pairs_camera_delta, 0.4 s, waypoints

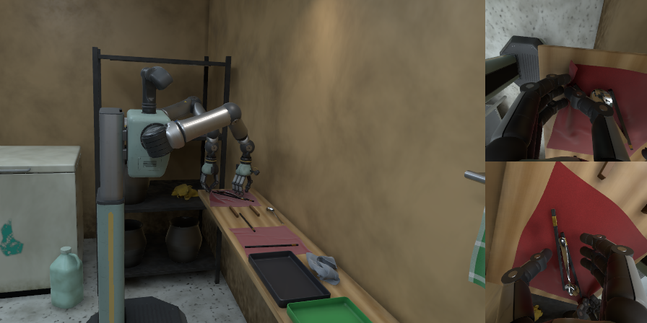R 2 152 2157, -10 98 19, -63 9 -77, 44, tips 0 -32 145, 23 30 147, 0 30 146, -23 31 146. L -183 148 2245, -9 97 21, 95 1 31, 0, tips 0 6 143, 23 -2 144, 0 -11 147, -23 -2 144. Base. Camera 691, 6 -97 -23

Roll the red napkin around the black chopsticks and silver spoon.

R: position x=+2 y=+16 z=+7 rotation rx=+0.0 ry=+0.1 rz=+0.0 grip=+1 thumb thumb_x=+0 thumb_y=-1 thumb_z=+0 index index_x=+0 index_y=-1 index_z=+0 middle middle_x=+0 middle_y=-1 middle_z=+0 ring ring_x=+0 ring_y=+0 ring_z=+0 | L: position x=+0 y=+0 z=+0 rotation rx=+0.3 ry=+0.0 rz=-0.2 grip=+1 thumb thumb_x=+0 thumb_y=-7 thumb_z=-3 index index_x=+0 index_y=+0 index_z=+0 middle middle_x=+0 middle_y=+8 middle_z=-3 ring ring_x=+0 ring_y=+0 ring_z=+0 | base forward=+0 left=+0 turn_left=+0.0
